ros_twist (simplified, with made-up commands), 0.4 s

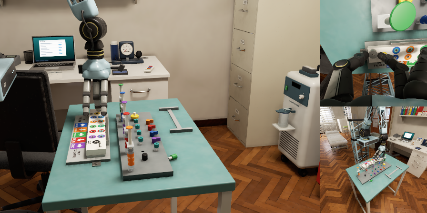R 487 -49 62, 0 0 -100, -22 -98 0, 23, tips 0 -25 176, 30 124 158, 0 21 178, -30 123 158. Camera 395 -1228 466, 25 91 -34, 96 -27 -1

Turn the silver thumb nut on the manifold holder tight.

twist: {linear: {x: 0.001, y: 0.003, z: -0.001}, angular: {x: 0.00, y: 0.00, z: -2.04}}
gripper: {position: 0.007}
thumb: {thumb_x: 0.000, thumb_y: 0.017, thumb_z: -0.005}
index: {index_x: 0.000, index_y: -0.025, index_z: 0.019}
middle: {middle_x: 0.000, middle_y: -0.020, middle_z: -0.008}
ring: {ring_x: 0.000, ring_y: -0.025, ring_z: 0.019}
